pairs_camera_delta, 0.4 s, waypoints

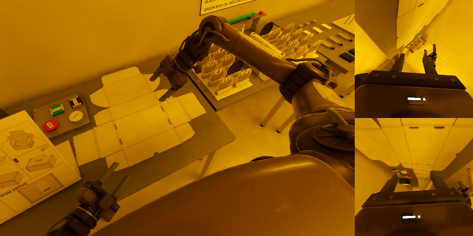R -75 -114 668, -66 52 54, 41 85 -32, 87. L -177 170 538, 39 -57 72, -48 -80 -37, 49. Base. Camera 667, 0 -55 -83

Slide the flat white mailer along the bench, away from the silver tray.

R: position x=-63 y=+4 z=+68 rotation rx=+18.7 ry=-7.5 rz=-32.6 grip=-7 | L: position x=+63 y=+86 z=-10 rotation rx=+27.2 ry=-10.1 rz=+22.0 grip=-7 | base forward=+0 left=+0 turn_left=+0.0
